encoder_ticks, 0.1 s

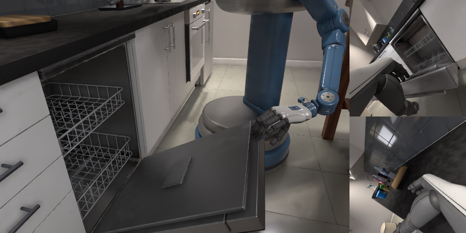R joints 54 50 -57 130 -146 45 -37, 680 -4 1056, 21 97 -14, 91 -24 -35, 136, tips 21 -15 175, 30 148 177, 6 149 178, -18 150 173, -40 147 146. L joints -47 4 37 93 126 -48 -115, 218 522 452, 54 -7 -84, -83 10 -54, 86, tips 21 -13 177, 30 -121 178, 6 -120 177, -18 -121 172, -38 -124 155. Torso joints 279. Camera 838 1301 1049, -25 -85 -46, -95 30 -5
2659,2622,1397,3530,381,2565,1631,136,21,-15,175,30,148,177,6,149,178,-18,150,173,-40,147,146,1510,2097,2472,3101,3479,1504,744,86,21,-13,177,30,-121,178,6,-120,177,-18,-121,172,-38,-124,155,279

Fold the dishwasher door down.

2660,2622,1397,3530,382,2566,1631,136,21,-15,175,30,148,177,6,149,178,-18,150,173,-40,147,146,1519,2097,2463,3049,3458,1552,738,86,21,-12,177,30,-121,178,6,-121,178,-18,-118,172,-39,-124,155,278
